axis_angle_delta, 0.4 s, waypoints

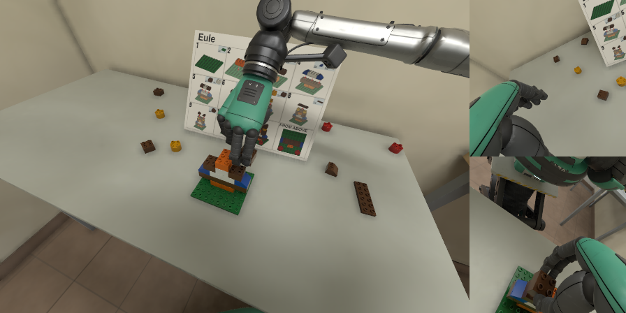R 453 -87 139, 0 0 -100, -84 55 0, 25, tips 15 26 124, 23 67 125, 6 66 125, -10 43 56, -22 41 51. L 498 300 332, 0 -1 -100, -99 17 0, 96, tips 15 12 123, 21 -106 124, 4 -106 125, -13 -107 122, -28 -104 102. Base. Head -9 29. Camera 222 -14 384, 67 -14 -73, -15 -99 5

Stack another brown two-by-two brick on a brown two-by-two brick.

right position: -0.1 1.5 -0.5; rotation: 0.00 0.01 1.00 2.5; gripper: 1.1; thumb: 0.3 3.6 -1.5; index: -0.2 -1.7 -0.6; middle: -0.1 -1.8 -0.8; ring: 0.0 0.0 0.0; little: 0.0 0.0 0.0
left position: 0.0 0.0 0.0
base: 0.0 0.0 0.0
head: 0.1 0.0
